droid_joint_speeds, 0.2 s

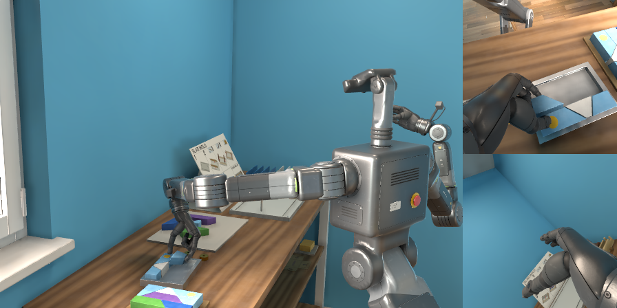R joints -1 42 75 135 -85 63 -106, 283 -399 460, 63 77 8, 73 -62 29, 96, tips 15 -12 123, 21 106 124, 4 106 125, -13 107 122, -28 104 102. L joints 83 57 -94 73 93 -106 -114, 406 466 45, -3 51 -86, 76 58 31, 27, tips 15 -18 124, 15 -76 126, 7 -44 65, -10 -42 57, -22 -41 52. Torso joints 299. Base. Camera -971 1384 736, 76 -62 -21, -63 -78 2

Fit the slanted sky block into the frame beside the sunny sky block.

[0.00, 0.00, 0.00, 0.00, 0.00, 0.00, 0.00, 0.00, 0.000, 0.000, 0.000, 0.000, 0.000, 0.000, 0.000, 0.000, 0.000, 0.000, 0.000, 0.000, 0.000, 0.000, 0.000, 0.11, -0.05, 0.12, -0.10, 0.18, -0.15, 0.15, 0.71, 0.000, 0.000, 0.000, 0.000, 0.000, 0.000, -0.002, -0.002, 0.016, 0.000, 0.008, 0.020, 0.001, 0.005, 0.018, 0.000, 0.000, 0.000, 0.00]
